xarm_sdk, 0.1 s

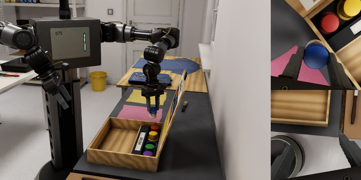R 539 -160 275, 19 43 -88, 91 -42 -1, 80. L 507 301 136, 14 0 -99, -3 -100 0, 41. Base. Camera 1540 -438 693, -80 49 -34, 51 86 2
right.set_servo_cartesian([538.7, -159.9, 274.9, -179.5, -28.3, 65.1])
right.set_gripper_position(617)
left.set_servo_cartesian([507.4, 301.4, 136.0, -180.0, -8.0, -1.9])
left.set_gripper_position(314)
base.move(0.0, 0.0, 0.0)

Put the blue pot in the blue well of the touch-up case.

right.set_servo_cartesian([538.6, -159.9, 275.0, -179.4, -28.4, 65.1])
left.set_servo_cartesian([546.7, 266.4, 134.3, -179.5, -8.2, 1.0])
left.set_gripper_position(276)
base.move(0.1, 0.0, 0.0)
